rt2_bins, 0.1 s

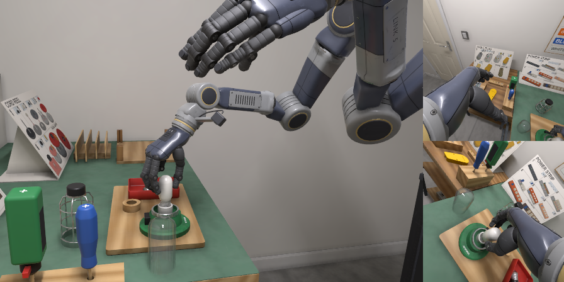R 531 -216 124, -1 -1 -100, 91 40 -1, 37, tips 15 21 124, 24 73 125, 6 73 126, -10 41 66, -21 39 60. L 500 106 423, 42 -47 -78, -80 -59 -7, 96, tips 15 12 123, 21 -106 124, 4 -106 125, -13 -107 122, -28 -104 102. Base. Camera 623 547 423, -25 -94 -23, -97 24 5

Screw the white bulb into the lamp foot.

0 128 128 128 128 128 169 157 128 128 128 128 128 128 128 128 128 128 128 128 128 128 128 128 128 128 128 128 128 0 128 128 128 128 128 128 128 128 128 128 128 128 128 128 128 128 128 128
